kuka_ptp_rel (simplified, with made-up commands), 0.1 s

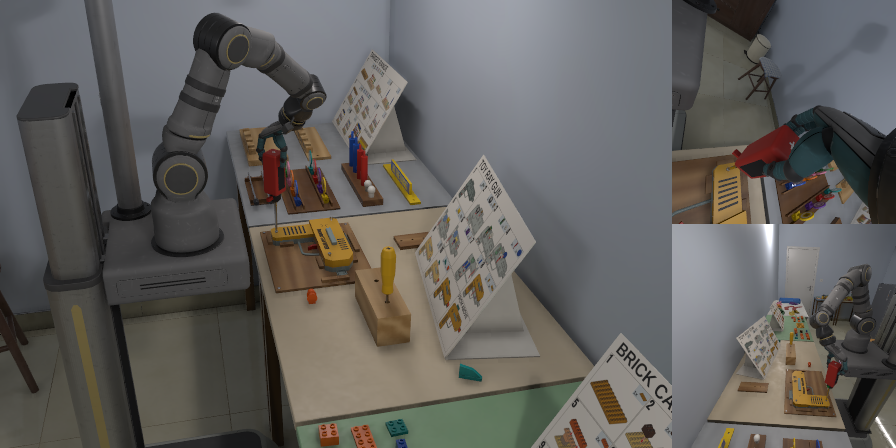R joints -2 18 36 114 -149 -60 64, 276 271 229, 0 0 -100, -71 71 0, 36, tips 11 13 104, 19 61 105, 5 61 105. Torso joints 582. Base. Camera 91 -1343 901, 18 87 -46, 98 -21 -1

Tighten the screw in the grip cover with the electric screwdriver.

GRIP(20.8)
